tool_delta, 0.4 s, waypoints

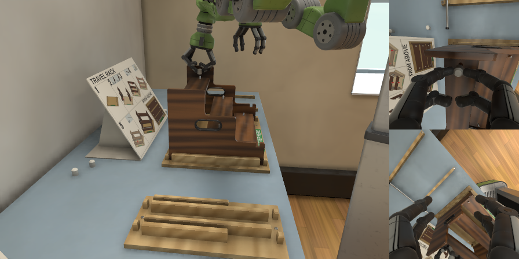R 229 162 1292, 0 100 0, 65 0 -76, 82, tips 18 -49 146, 18 49 147, -18 49 147, -18 -49 147. L 10 229 1164, -17 99 1, 98 17 -12, 13, tips 18 22 136, 18 -7 142, -18 -11 109, -18 11 108. Base. Camera 458, 0 38 93, 100 0 0

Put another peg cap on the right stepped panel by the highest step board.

R500500501500500500501t500499500i500500500m500500500r500499500 L501500502500501500487t500497499i500505498m500499500r500500500 B500500500
